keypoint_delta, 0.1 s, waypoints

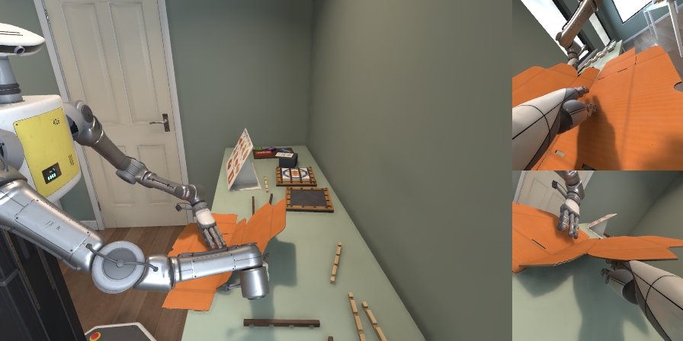R -18 745 747, 2 96 27, 10 -27 96, 38, tips 30 104 101, 29 155 104, 5 162 115, -19 156 105. L -223 756 992, 11 98 -17, -52 20 83, 50, tips 28 -95 111, 29 -155 104, 4 -166 110, -19 -153 110. Base. Camera 1524, -1 39 92, 100 2 0

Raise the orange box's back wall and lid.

R501500502500500501498503493t500500500i500500500m500503496r499501500 L516507497493502513503503499t498507506i500500500m500501500r500497496 B500499500
